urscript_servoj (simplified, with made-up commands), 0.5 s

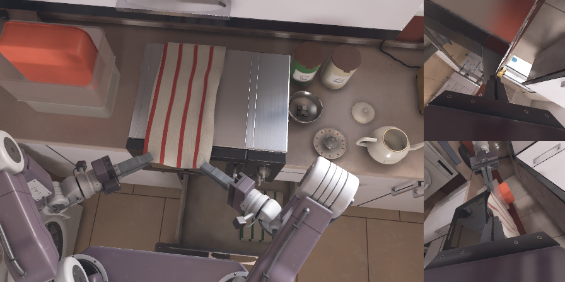R joints 27 63 137 98 82 -95, 396 -66 1185, 53 83 -18, 32 0 95, 2. L joints 31 62 133 95 81 -91, 407 98 1186, 54 -82 -17, 31 0 95, 3. Torso joints 914. Camera 158 -109 2122, 32 4 -95, 10 -99 0
right: servoj([0.4797, 1.1043, 2.3910, 1.7177, 1.4385, -1.6589])
right: rq_move(249)
left: servoj([0.5432, 1.0838, 2.3286, 1.6532, 1.4114, -1.5928])
left: rq_move(247)
set_torso([0.914])

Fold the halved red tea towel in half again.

right: servoj([0.4948, 0.8267, 2.4514, 1.6061, 1.3398, -1.3317])
right: rq_move(255)
left: servoj([0.5443, 0.8201, 2.3979, 1.5521, 1.3271, -1.2708])
left: rq_move(255)
